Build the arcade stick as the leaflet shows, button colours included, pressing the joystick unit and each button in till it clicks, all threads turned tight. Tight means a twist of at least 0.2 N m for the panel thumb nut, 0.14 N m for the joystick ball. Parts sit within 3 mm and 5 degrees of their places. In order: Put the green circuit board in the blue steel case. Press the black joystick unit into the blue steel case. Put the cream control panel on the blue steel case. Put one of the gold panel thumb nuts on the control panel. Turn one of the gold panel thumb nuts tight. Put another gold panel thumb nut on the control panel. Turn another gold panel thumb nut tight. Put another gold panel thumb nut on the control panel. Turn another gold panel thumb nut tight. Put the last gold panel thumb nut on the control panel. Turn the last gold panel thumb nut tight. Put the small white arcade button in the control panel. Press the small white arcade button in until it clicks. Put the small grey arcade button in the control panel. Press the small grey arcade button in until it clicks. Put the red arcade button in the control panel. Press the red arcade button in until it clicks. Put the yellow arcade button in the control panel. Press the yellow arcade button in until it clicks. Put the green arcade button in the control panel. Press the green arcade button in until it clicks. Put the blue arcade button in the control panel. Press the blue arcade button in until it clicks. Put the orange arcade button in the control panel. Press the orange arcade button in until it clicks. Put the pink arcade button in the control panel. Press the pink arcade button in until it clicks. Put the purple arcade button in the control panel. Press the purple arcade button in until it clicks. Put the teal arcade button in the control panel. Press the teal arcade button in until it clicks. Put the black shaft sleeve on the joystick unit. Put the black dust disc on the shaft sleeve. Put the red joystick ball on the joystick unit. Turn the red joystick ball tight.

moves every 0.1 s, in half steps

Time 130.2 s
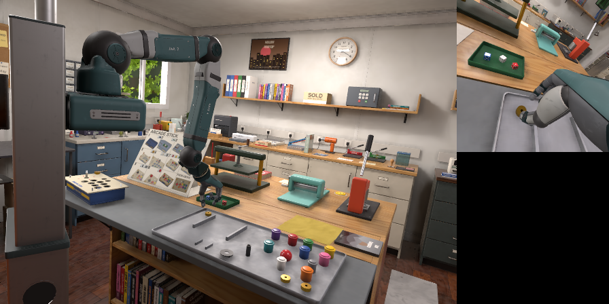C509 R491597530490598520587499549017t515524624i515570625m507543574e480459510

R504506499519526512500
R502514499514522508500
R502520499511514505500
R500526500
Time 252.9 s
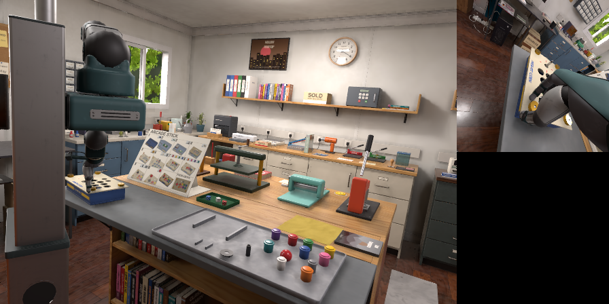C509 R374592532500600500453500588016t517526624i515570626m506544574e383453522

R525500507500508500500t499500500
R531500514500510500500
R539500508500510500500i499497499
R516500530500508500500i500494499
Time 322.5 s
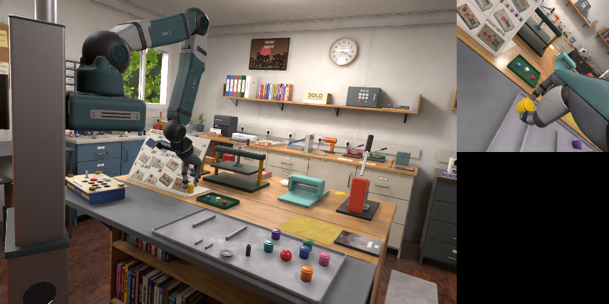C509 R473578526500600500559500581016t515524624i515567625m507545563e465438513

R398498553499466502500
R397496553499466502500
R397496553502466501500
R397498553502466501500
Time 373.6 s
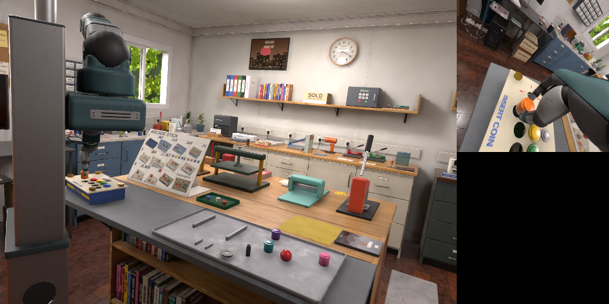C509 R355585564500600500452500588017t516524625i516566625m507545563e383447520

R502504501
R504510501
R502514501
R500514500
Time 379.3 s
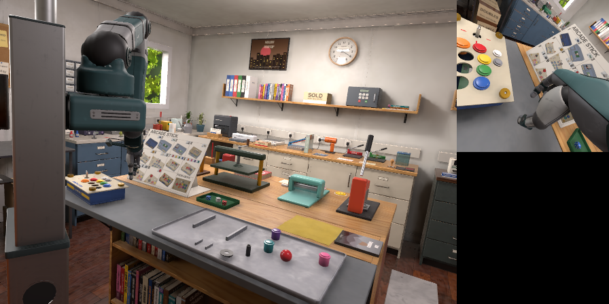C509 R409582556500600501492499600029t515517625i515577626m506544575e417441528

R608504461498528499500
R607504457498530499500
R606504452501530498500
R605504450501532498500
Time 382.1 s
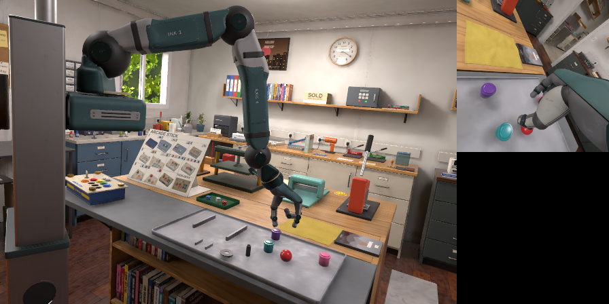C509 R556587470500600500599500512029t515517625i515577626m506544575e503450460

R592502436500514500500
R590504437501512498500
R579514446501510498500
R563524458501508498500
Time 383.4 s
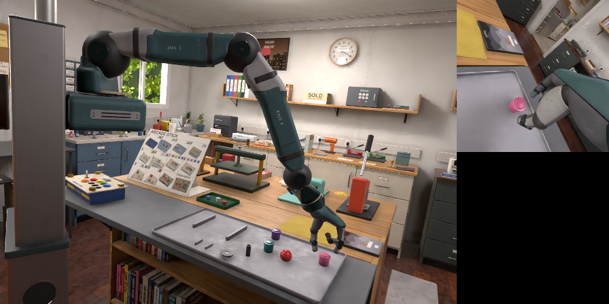C509 R581596453500600500600500500029t515517625i515577626m506544575e507467450

R509520517t500505500i500494500
R506526514500498500500
R502526507t500505500i500494500
R499518502t500505500i500494500
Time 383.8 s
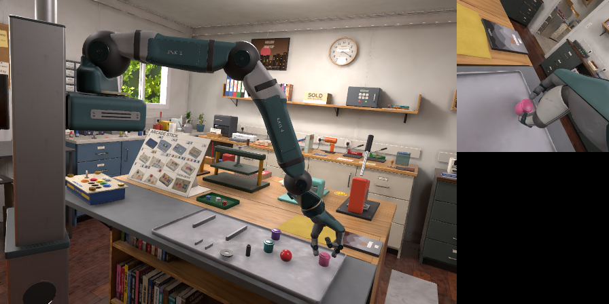C509 R582601456499600500600501501022t516521625i516572626m506544575e507473451

Rt500505500i500494500
Rt500505500i500494500
Rt500502499i500497499
Rt500506498i500493498m500500498
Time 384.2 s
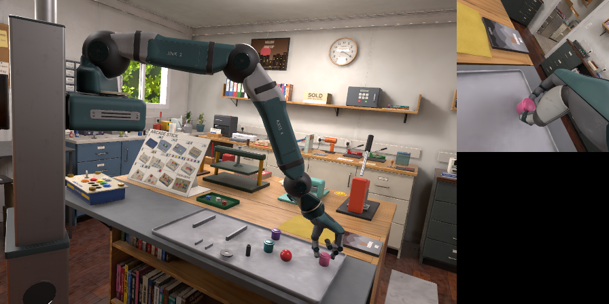C509 R582601456500600500600500501017t515524625i515568626m506544575e507474451

Rt500510497i501490497m500500497
Rt500512497i501489497m500500497
Rt501511498m500500497
Rm500500497
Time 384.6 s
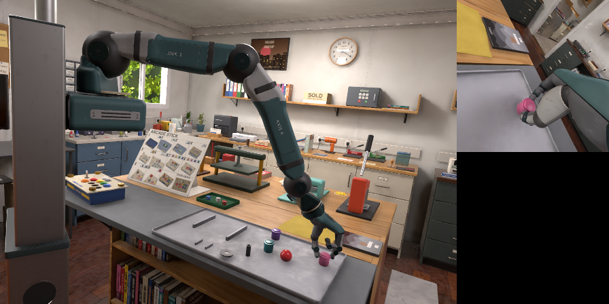C509 R582601456500600500600500501016t515524624i515567625m506544571e507474451

Rm500500497
R500496500m500500497
R500478500
R500456500m500500497
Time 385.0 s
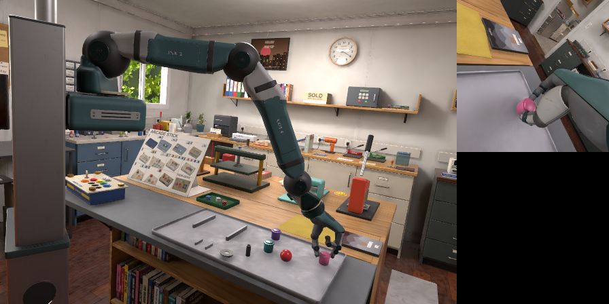C509 R582600456500600500600500501016t515524624i515567625m506544568e507472451

R494432505
R482418511500498500500m500500497
R457428527500494500500
R429450543499492502500m500501498
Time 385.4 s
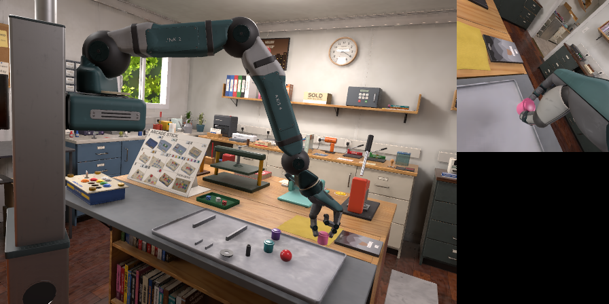C509 R577584459501600500600499503016t515524624i515567625m506544565e505455453

R413474553499490502500
R407490560500488500500
R407498560499486502500
R406498562499486502500
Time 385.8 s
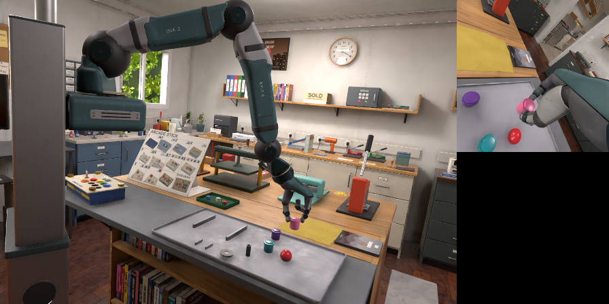C509 R560581469501600500599499511017t515524624i515567625m506545564e501445460

R406496562499484502500
R404498561500484500500
R406498562500482500500
R406498562499482502500
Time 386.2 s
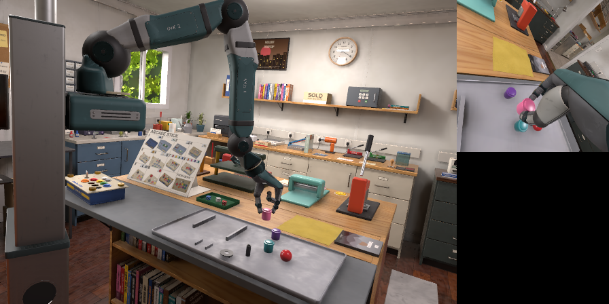C509 R537580482501600500597499525017t515524624i515567625m506545564e497440469

R406498564501480502500
R404498563502478501500
R404498563500476500500
R406498562499476502500
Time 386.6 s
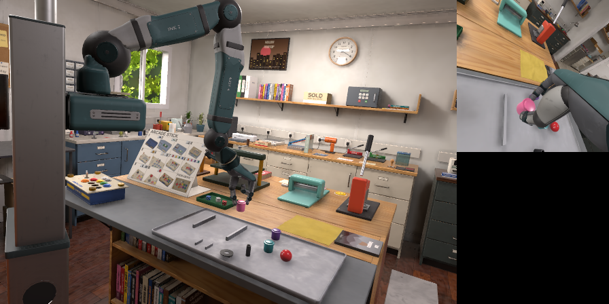C509 R517579495501600500592500540017t515524624i515567625m506545564e493439480

R404498563499474502500
R404496563502472501500
R404496563502470501500
R404498563502468501500
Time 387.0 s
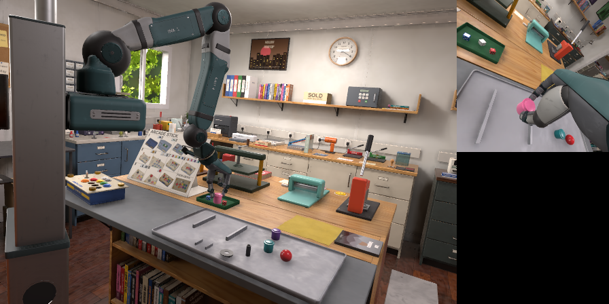C509 R497579507500600500581500558017t515524624i515567625m506545564e485439494

R404498563502468501500
R402498562501466502500
R402498562499466502500
R404498563500464500500
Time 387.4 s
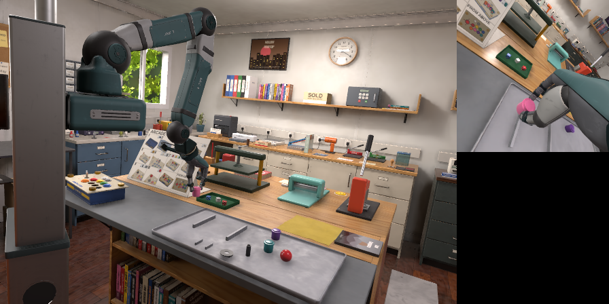C509 R477578520500600500565500576017t515524624i515567625m506545564e472439508

R402496562502464501500
R400496562501464502500
R400498562501464502500
R398498561501464502500
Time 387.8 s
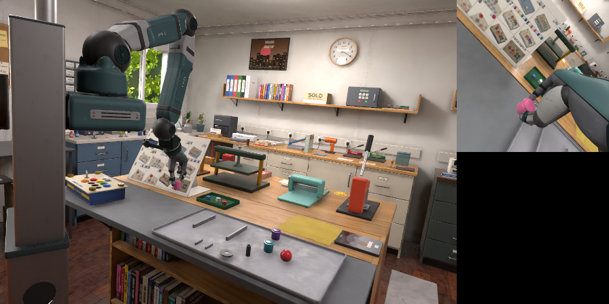C509 R456578532501600500542500591017t515524624i515567625m506545564e455438519

R399496557501466502500
R396496554499466502500
R395496550500466500500
R392496547502466501500
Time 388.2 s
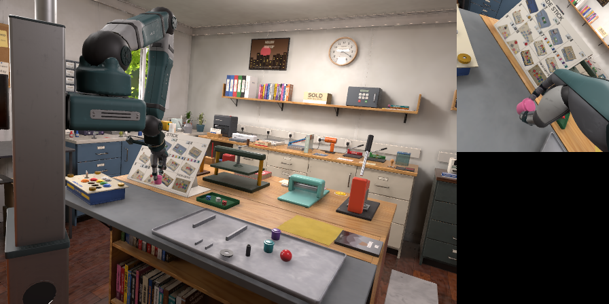C509 R435577543501600500517500598017t515524624i515567625m506545564e436436524

R391496543501468502500
R389496538499470502500
R390496534499470502500
R389496529502470501500
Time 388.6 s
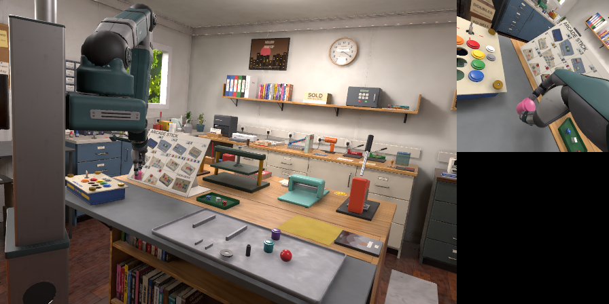C509 R413576551500600500494500600017t515524624i515567625m506545564e418435525

R386496526502472501500
R385496522499472502500
R386496518499474502500
R386496518499474502500
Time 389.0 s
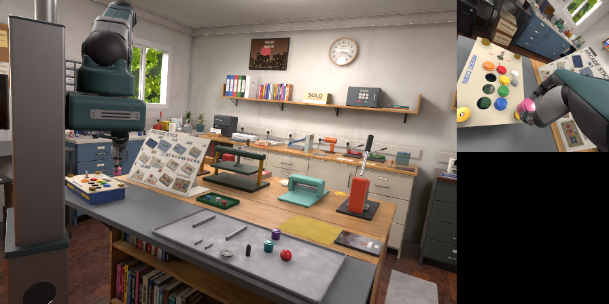C509 R389575556500600500474500596017t515524624i515567625m506545564e402435522

R390500517500476500500
R398504513500478500500
R417516511501484502500
R439528507501490502500
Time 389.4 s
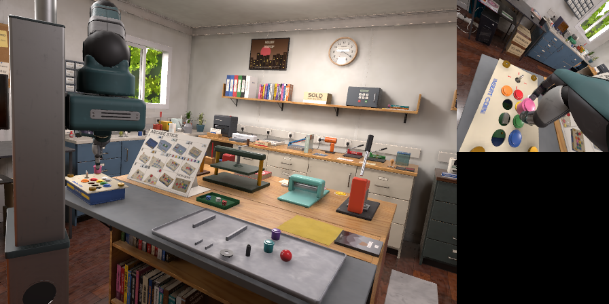C509 R369577560500600500459500591017t515524624i515567625m506545564e391438520

R465540504499494502500
R483540501
R492526500
hold
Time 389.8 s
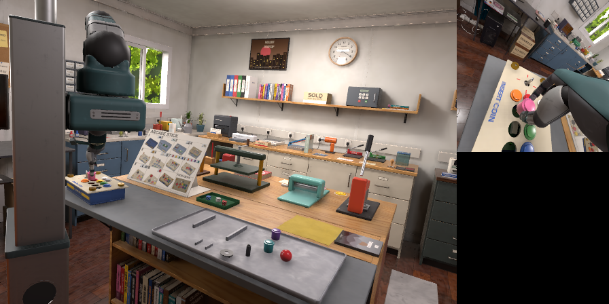C509 R364584560500600500456500590017t515524624i515567625m506545564e387445522

hold
hold
R502504499
R502510499
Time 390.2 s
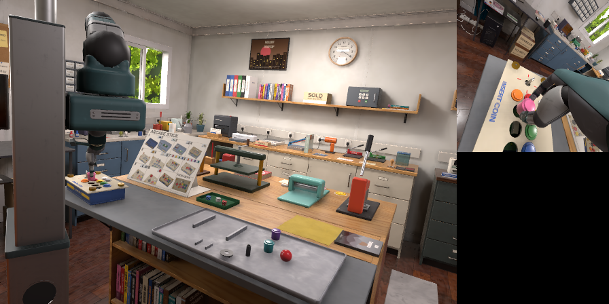C509 R364585560500600500456500590017t515524624i515567625m506545564e387445522

R502514501
R502514501
R502514499
R501514498
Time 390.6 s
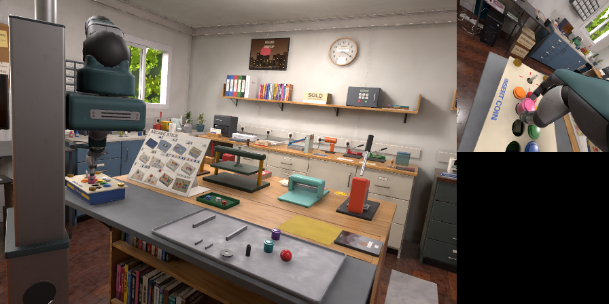C509 R364588560500600500456500590017t515524624i515567625m506545564e386448523

R500508500
hold
hold
hold
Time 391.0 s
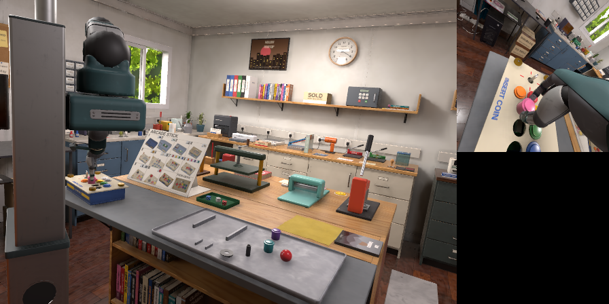C509 R364589560500600500456500590017t515524624i515567625m506545564e386449523

R500506500t500515496i502486496
R500514500t501527492i504475491m500500501
R500516500t504539484i507464483
R500512500t503530490i505471489m500499500
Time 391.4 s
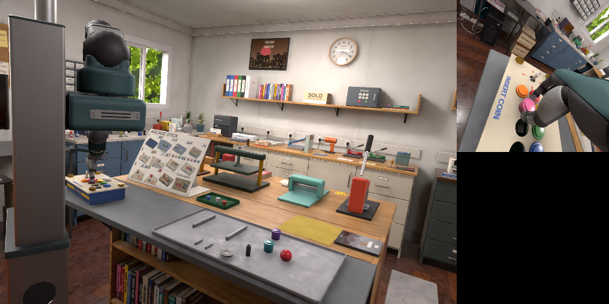C509 R364592560500600500456500590015t514526624i515567625m506545564e386452524

Rt502510498i502490498m500500499
Rt500498500i499501500
Rt501496500i497503500
Rt501495500i499504500
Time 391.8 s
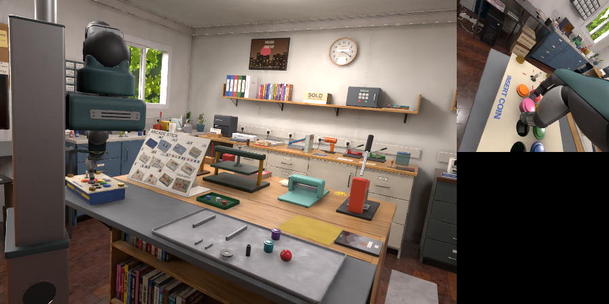C509 R364592560500600500456500590020t514522624i515569626m506545563e386452524

hold
Rt500499500i500502500m500500502
Ri500502500m500499506
Rm500500506
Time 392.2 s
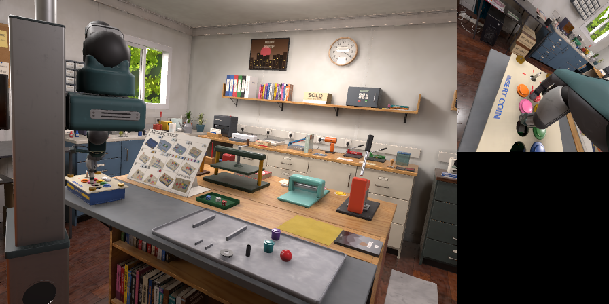C509 R364592560500600500456500590023t515521624i515572626m506544567e386452524

Rm500500506
Rm500499505
hold
R500496500i500499500m500500503
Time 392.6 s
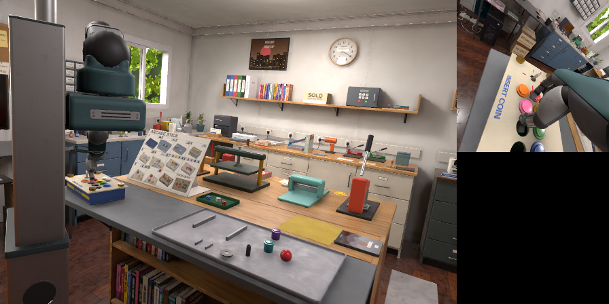C509 R364592560500600500456500590022t515521624i515573626m506543573e386452524

R500492500t501507499i501492499m500500501
R501488498t502516497i502483496m500500498
R501490498t503527492i504473491m500500497
R500492500t500501501i499499501m500500501
